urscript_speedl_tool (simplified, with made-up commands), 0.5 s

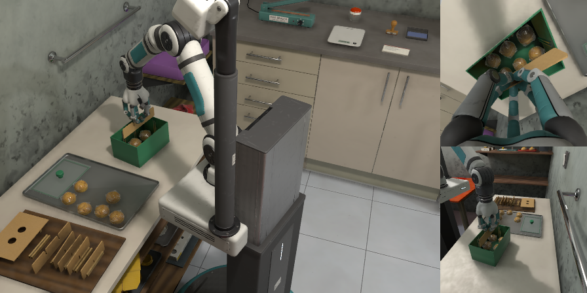R -326 1062 1537, 0 100 0, -86 0 51, 9, tips 0 -11 146, 13 -5 146, 7 11 146, -8 11 146, -13 -5 146. Base. Camera 1223, 0 62 79, 100 0 0

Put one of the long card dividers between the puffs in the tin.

speedl(in_tool([0.005, -0.001, 0.039, -0.03, 0.00, -0.02]), a=5)
rq_move(255)
set_thumb([0.000, 0.000, 0.000])
set_index([0.000, 0.000, 0.000])
set_middle([0.000, 0.000, 0.000])
set_ring([0.000, 0.000, 0.000])
set_little([0.000, 0.000, 0.000])
set_base([0.000, 0.000, 0.000])
